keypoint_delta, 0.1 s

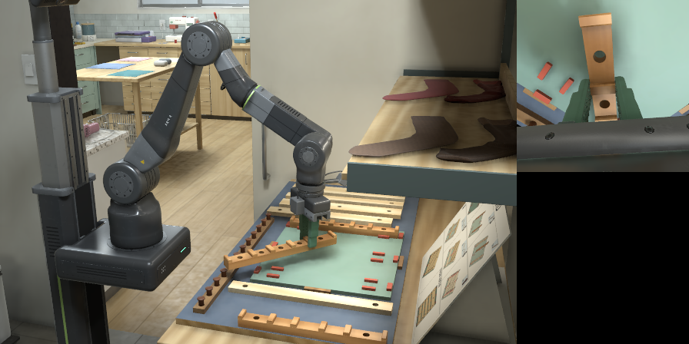R 110 607 1356, -3 100 5, 45 6 -89, 27. Base. Camera 685, -1 30 95, 100 2 0

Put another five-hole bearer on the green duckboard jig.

R534501447521501484485498529 B500500500
